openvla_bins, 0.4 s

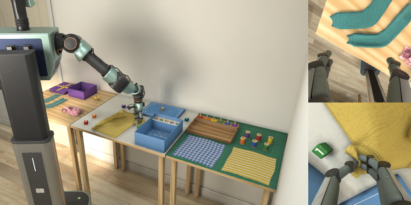R -108 126 2008, 0 90 44, -47 -39 79, 0, tips 0 -11 146, 12 6 147, -12 6 147. L -926 -83 2146, 0 90 44, 100 -1 3, 126, tips 0 75 145, 12 -74 147, -12 -74 147. Base. Camera 1819, 0 -90 -44

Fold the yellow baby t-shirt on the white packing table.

128 128 128 128 128 128 0 128 141 121 128 118 123 128 119 123 128 128 128 128 128 128 255 128 128 128 128 128 128 128 128 128 128 128 128
